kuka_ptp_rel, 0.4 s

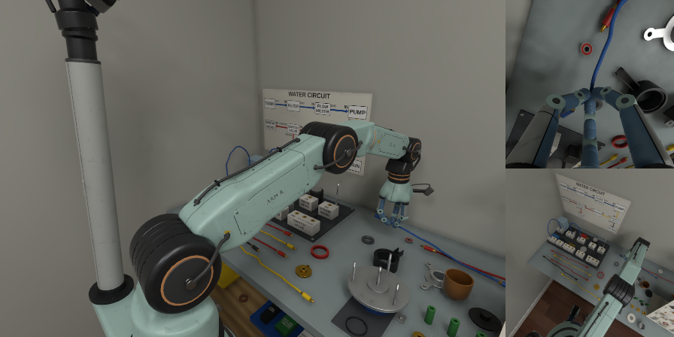R joints 8 59 42 0 70 168, 668 -98 78, 1 -2 -100, -100 -7 -1, 4, tips 0 -7 147, 10 7 148, -9 6 147. Torso joints 274. Base. Camera -155 -348 590, 62 69 -38, 73 -68 -5

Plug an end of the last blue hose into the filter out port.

PTP_REL {A1 2.00, A2 -2.56, A3 -5.35, A4 11.36, A5 12.39, A6 -5.36}
GRIP(24.1)
